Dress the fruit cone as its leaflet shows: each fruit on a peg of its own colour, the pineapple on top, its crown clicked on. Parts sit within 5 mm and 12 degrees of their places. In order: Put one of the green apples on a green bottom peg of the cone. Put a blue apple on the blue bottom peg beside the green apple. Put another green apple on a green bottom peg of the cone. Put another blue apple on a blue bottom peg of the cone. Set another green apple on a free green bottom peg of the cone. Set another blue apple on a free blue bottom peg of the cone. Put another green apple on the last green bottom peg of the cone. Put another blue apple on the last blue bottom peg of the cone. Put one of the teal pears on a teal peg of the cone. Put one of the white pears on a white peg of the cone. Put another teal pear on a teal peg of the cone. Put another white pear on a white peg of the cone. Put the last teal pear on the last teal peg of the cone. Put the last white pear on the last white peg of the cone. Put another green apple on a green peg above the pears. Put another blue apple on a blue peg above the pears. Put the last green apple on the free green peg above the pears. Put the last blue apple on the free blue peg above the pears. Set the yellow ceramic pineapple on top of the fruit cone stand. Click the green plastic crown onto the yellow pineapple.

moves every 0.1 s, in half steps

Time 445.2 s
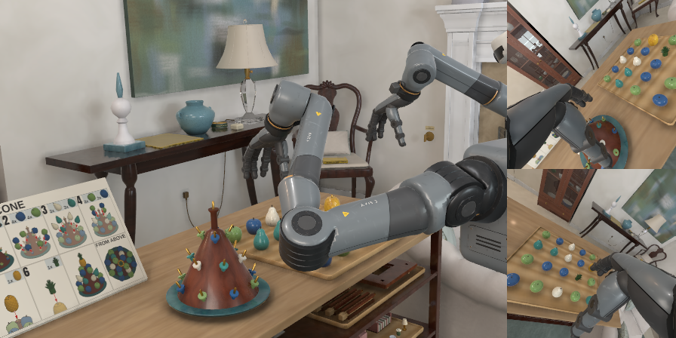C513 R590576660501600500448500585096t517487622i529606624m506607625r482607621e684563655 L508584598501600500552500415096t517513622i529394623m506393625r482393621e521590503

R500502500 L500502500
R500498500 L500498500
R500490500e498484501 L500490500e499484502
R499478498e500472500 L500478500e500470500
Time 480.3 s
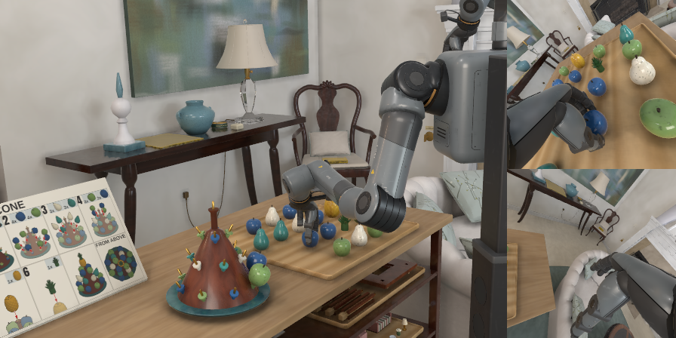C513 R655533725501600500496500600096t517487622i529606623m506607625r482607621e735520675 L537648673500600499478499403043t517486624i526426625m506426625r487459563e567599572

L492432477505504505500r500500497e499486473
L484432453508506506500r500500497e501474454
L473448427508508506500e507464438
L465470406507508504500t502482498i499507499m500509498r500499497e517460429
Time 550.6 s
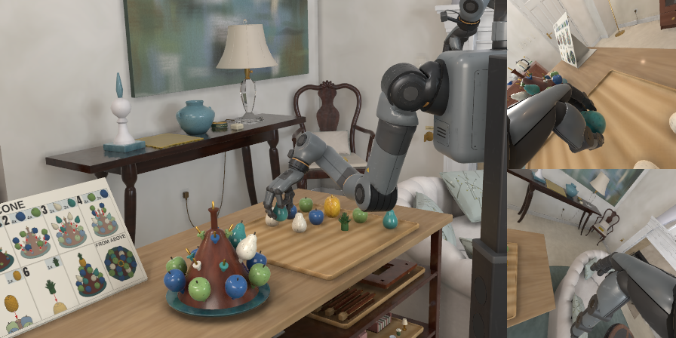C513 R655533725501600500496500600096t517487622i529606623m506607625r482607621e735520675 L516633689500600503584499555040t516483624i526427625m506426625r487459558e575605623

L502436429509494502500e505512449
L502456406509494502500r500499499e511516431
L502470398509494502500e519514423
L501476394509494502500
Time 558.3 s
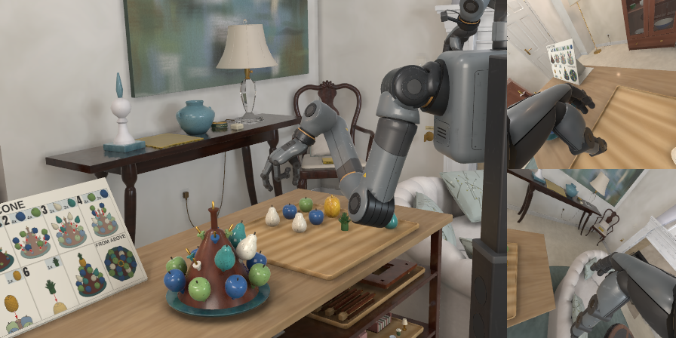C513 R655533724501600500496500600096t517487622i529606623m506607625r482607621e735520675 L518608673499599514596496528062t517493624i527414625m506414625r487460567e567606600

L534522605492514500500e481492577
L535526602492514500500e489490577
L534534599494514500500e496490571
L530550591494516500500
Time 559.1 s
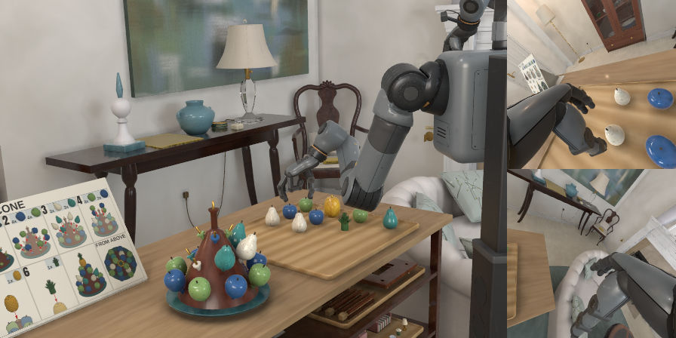C513 R655533725501600500496500600096t517487622i529606623m506607625r482607621e735520675 L531631709500600500600500506062t517493624i527414625m506414625r487460567e567603623

L503552503498506499500
L499530498
L499514498500502500500
hold
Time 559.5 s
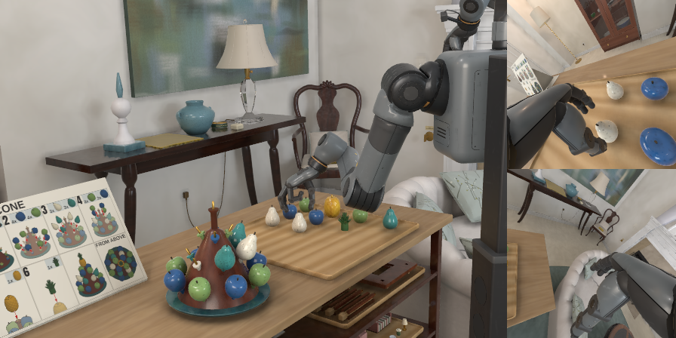C513 R655533725501600500496500600096t517487622i529606623m506607625r482607621e735520675 L531638709501600499600499503062t517493624i527414625m506414625r487460567e567603622

hold
hold
L500526500t500496500i500503500m500505500e495500497
L501552502t500495500i500504500e497500495
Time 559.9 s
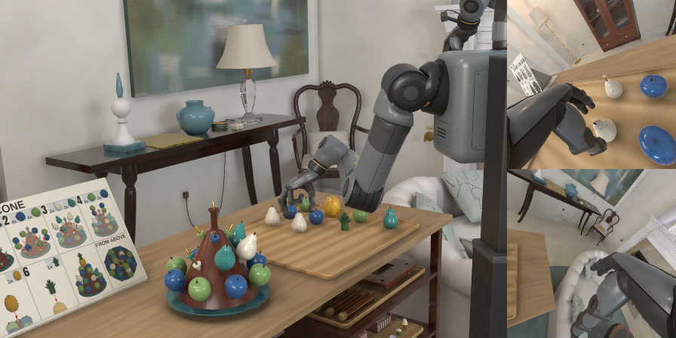C513 R655533724501600500495500600096t517487622i529606623m506607625r482607621e735520675 L532642709501600499600499503058t517491624i527416625m506416625r487460567e567603621

L500562500i500504500m500505500
L498556501t500496500i500504500m500506500
L500540500t500496500i500505500m500506500
L501524502t500496500i500505500m500506500
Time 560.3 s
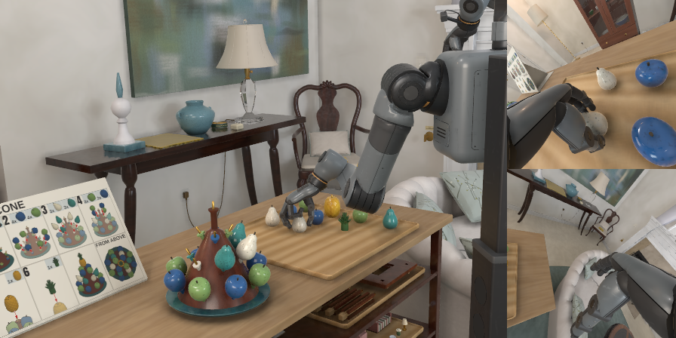C513 R655533725501600500495500600096t517487622i529606623m506607625r482607621e735520675 L531652709501600499600499503047t517486624i526421625m506424625r487460567e568604621

Lt500496500i500505500m500506500
L500504500t500496500i499505500m500506500
Lt500501500i499506500m500501500
Li500503500m500500499
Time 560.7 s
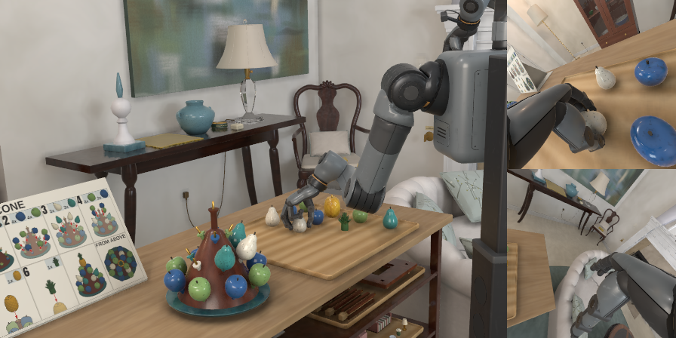C513 R655533725501600500495500600096t517487622i529606623m506607625r482607621e735520675 L531652709501600499600499503043t517487624i526426625m506427625r487460567e568604621

Lt500493499i500502499m500504498
Lt501485498i500504499m500508498r500500497
Lt501481497i500507498m500509497
Lm500509498r500500497
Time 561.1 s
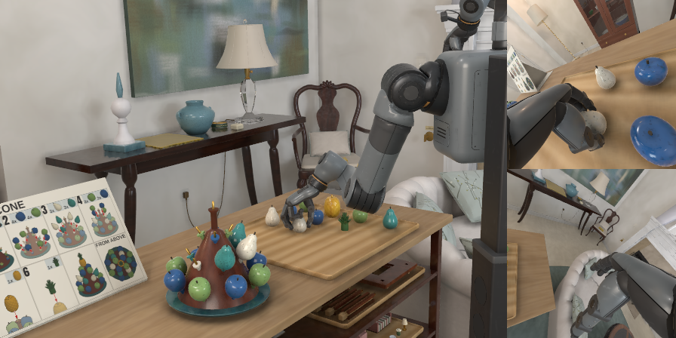C513 R655533725501600500496500600096t517487622i529606623m506607625r482607621e735520675 L531653709501600499600499503040t517484623i526427624m506428624r487460564e568604621

L499498498i499508499r500500497
L492476494m500509498r500500497
L477454483502502499500r500500497
L451452463506504498500
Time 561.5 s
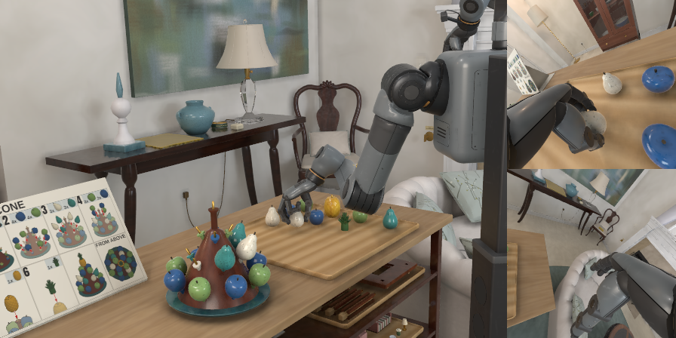C513 R656533725501600500496500600096t517487622i529606623m506607625r482607621e735520675 L528646707501600500600499502040t517484623i526427625m506428625r487460560e566604619

L429458442506506498500r500499497
L419462434505506497500
L417462435507506496500e463490439
L417464437508506498500r500499498e463486439
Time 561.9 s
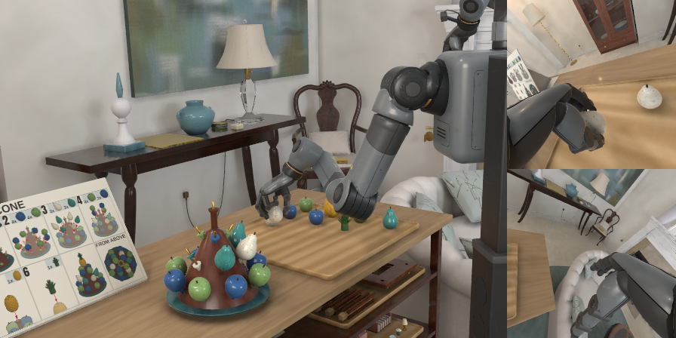C513 R655533724501600500495500600096t517487622i529606623m506607625r482607621e735520675 L510637693504600505600496497040t517484623i526427625m506428625r487459558e559603606

L417464437506508498500
L419462436505508497500
L421462434505506497500
L422462431506506498500
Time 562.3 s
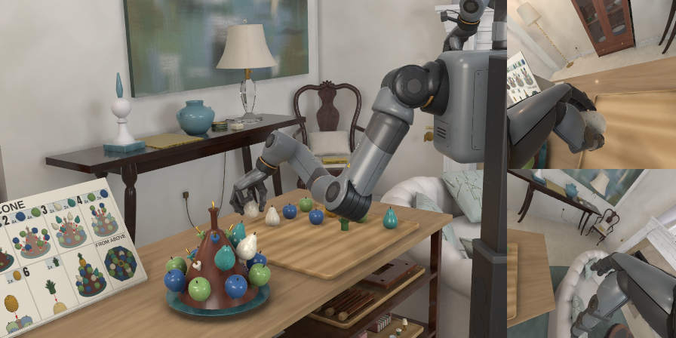C513 R655533725501600500495500600096t517487622i529606623m506607625r482607621e735520675 L491629679507599510599494492040t517484623i526427625m506428625r487458556e553599595

L426462428508506498500
L430462423508506498500e478476448
L436460420507508496500e480474447
L439460417505508497500e487474452
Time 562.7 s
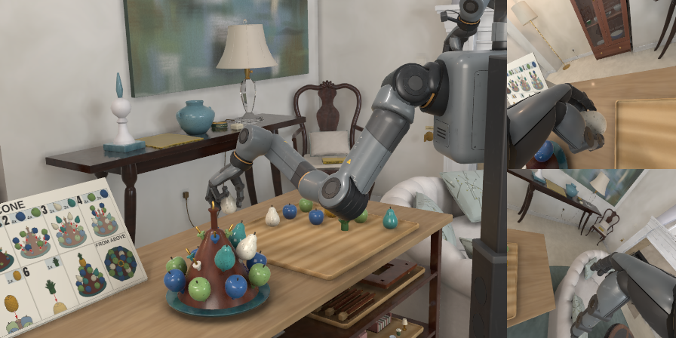C513 R655533725501600500495500600096t517487622i529606623m506607625r482607621e735520675 L476619663510598515599492486040t517484623i526427625m506428625r487458556e549595584

L444460413506506498500e492476453
L452460409508506498500
L459460405507508496500
L464460402505508497500
